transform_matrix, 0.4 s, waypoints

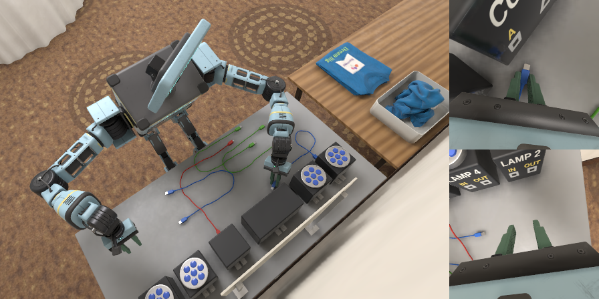R 544 -441 161, 34 1 -94, 0 -100 -1, 36. L 655 200 21, 33 -35 -88, -89 -41 -18, 15. Base. Camera 917 -229 1233, -40 26 -88, 61 79 -4
right matrix: 0.941 -0.003 0.337 0.544 -0.005 -1.000 0.005 -0.441 0.337 -0.007 -0.941 0.161; gripper: 0.036
left matrix: 0.301 -0.893 0.335 0.655 -0.842 -0.413 -0.346 0.200 0.447 -0.178 -0.876 0.021; gripper: 0.015
base: 0.000 0.000 0.000

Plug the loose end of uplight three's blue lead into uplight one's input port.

right matrix: 0.942 -0.003 0.337 0.544 -0.005 -1.000 0.005 -0.441 0.337 -0.007 -0.942 0.160
left matrix: 0.347 -0.872 0.344 0.654 -0.822 -0.460 -0.337 0.202 0.452 -0.166 -0.876 0.038; gripper: 0.000
base: 0.000 0.000 -0.001
